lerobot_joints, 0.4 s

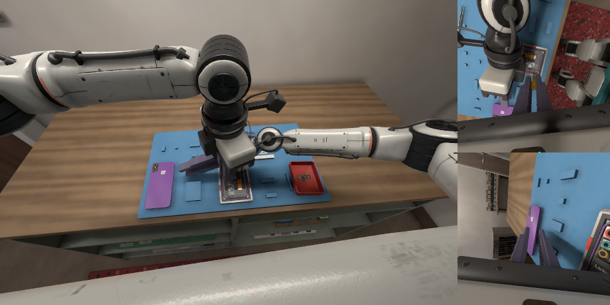R joints 63 37 -94 101 -61 21 -152, 417 81 55, 5 90 -44, -2 -44 -90, 20. L joints 90 9 -87 106 91 -93 25, 344 -31 135, 0 0 -100, -95 -31 0, 10. Torso joints 409. Base. Head -8 54. Camera 142 -10 507, 58 -8 -81, -13 -99 0
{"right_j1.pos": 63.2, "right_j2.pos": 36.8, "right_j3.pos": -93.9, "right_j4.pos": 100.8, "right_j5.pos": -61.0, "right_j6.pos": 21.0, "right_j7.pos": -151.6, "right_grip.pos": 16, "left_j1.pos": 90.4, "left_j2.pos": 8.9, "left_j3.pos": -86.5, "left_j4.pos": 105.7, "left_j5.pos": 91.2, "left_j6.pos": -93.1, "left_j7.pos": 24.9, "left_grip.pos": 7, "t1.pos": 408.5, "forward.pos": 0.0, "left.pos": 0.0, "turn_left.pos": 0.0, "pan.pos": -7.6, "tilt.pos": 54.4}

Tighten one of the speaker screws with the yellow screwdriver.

{"right_j1.pos": 63.2, "right_j2.pos": 36.8, "right_j3.pos": -93.9, "right_j4.pos": 100.8, "right_j5.pos": -61.0, "right_j6.pos": 21.0, "right_j7.pos": -151.6, "right_grip.pos": 16, "left_j1.pos": 90.8, "left_j2.pos": 9.2, "left_j3.pos": -87.0, "left_j4.pos": 106.1, "left_j5.pos": 91.6, "left_j6.pos": -92.7, "left_j7.pos": 80.0, "left_grip.pos": 0, "t1.pos": 408.6, "forward.pos": 0.0, "left.pos": -0.1, "turn_left.pos": 0.0, "pan.pos": -7.7, "tilt.pos": 54.4}
